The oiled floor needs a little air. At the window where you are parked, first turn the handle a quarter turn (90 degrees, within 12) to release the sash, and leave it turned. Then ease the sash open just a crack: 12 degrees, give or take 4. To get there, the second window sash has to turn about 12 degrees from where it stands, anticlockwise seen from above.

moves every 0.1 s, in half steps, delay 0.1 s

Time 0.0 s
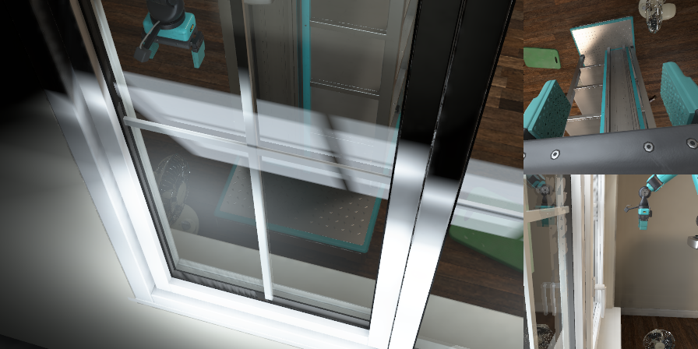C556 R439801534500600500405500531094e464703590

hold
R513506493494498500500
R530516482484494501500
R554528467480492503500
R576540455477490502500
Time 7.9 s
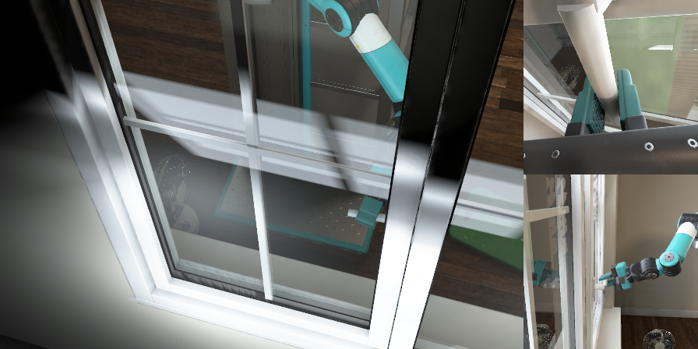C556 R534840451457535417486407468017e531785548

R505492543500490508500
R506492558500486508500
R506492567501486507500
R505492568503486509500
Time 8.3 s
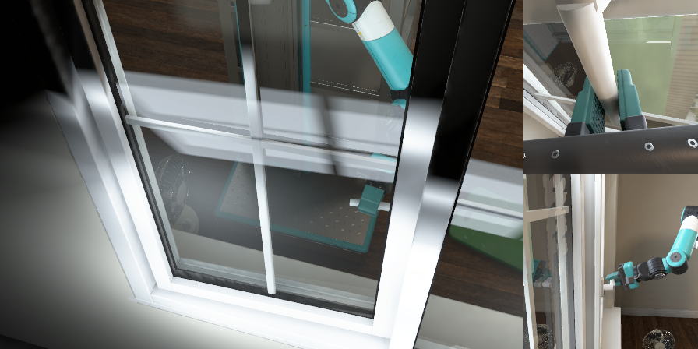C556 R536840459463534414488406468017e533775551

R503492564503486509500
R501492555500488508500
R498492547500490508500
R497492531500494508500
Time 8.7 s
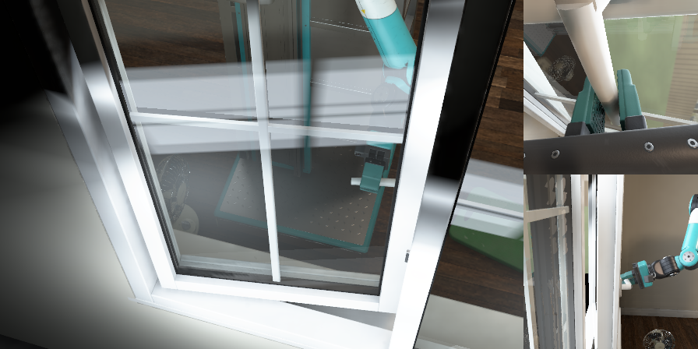C556 R538840472472534410492406467017e536765556

R496492515501496507500
hold
hold
R494492500500500508500
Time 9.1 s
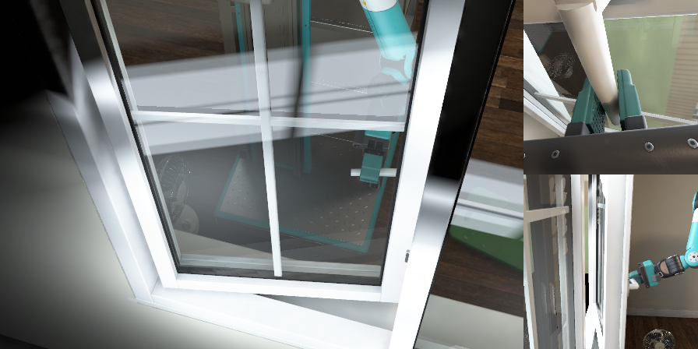C556 R538840477475534410493406466017e537763558

hold
hold
R494492500500500508521
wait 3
R503500506501500501505
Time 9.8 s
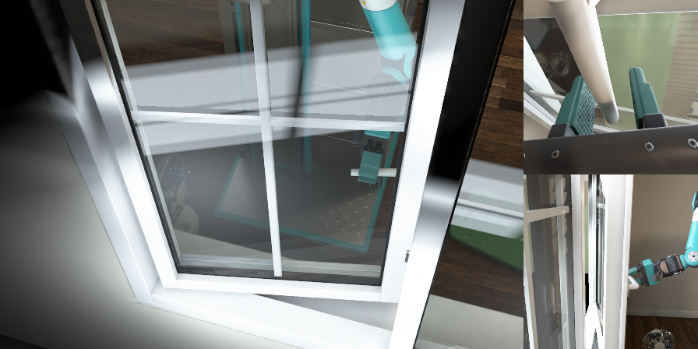C556 R537839477474534410496406466038e537762558

R508492526
R515480550500500500523
R521470574
R524468585500500500530
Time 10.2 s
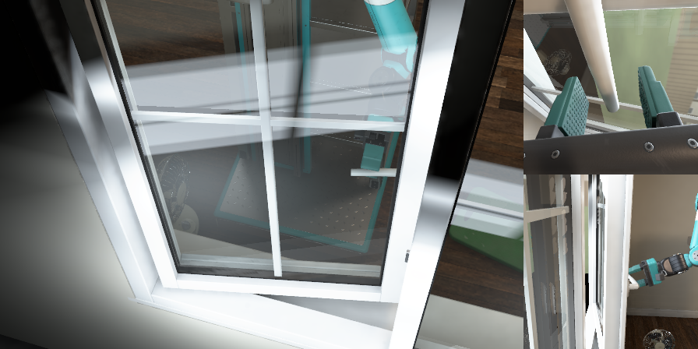C556 R539837482474534410497406466064e539760561

R524470582
R519476565
R511486537
hold
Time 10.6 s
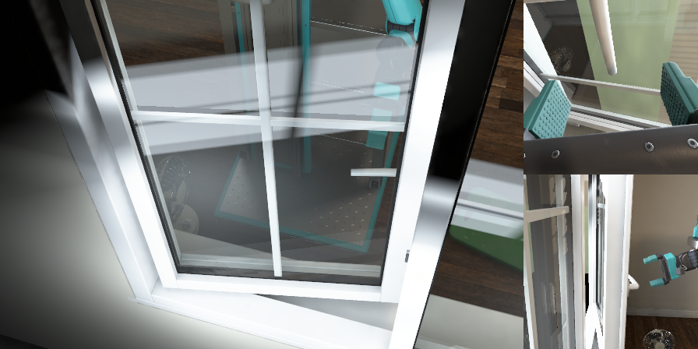C556 R543831498474534410497406466094e544753572

hold
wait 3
R501500501
hold
hold
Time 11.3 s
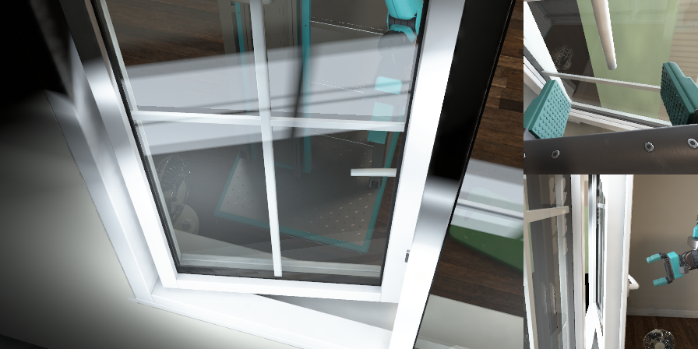C556 R544830500474534410497406466094e544752573

hold
hold
hold
hold
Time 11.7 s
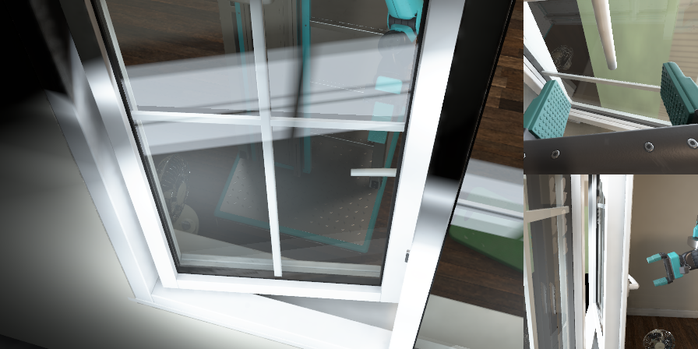C556 R544830500474534410497406466094e544752573

hold
hold
hold
hold
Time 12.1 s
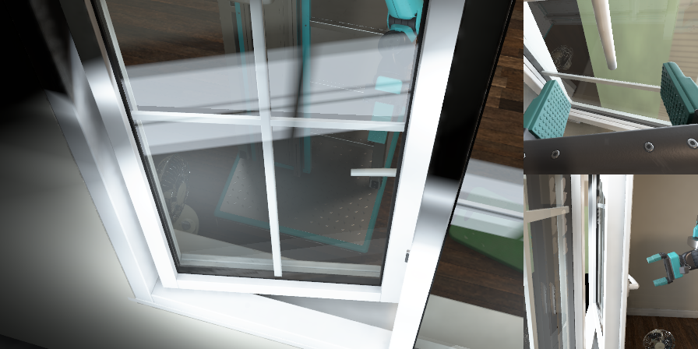C556 R544830500474534410497406466094e544752573

done
